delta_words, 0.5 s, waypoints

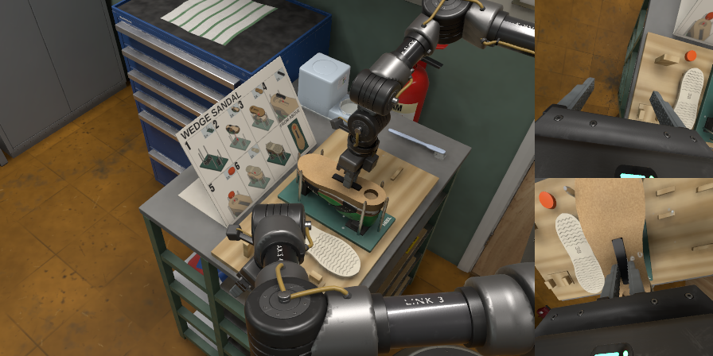R 206 937 834, -7 100 4, 62 1 78, 15. L -36 929 559, -31 92 24, 62 0 78, 98. Base. Camera 1096, 0 74 67, 100 0 0

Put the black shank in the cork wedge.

R right 1 down 1 open 15 L right 0 B500500500
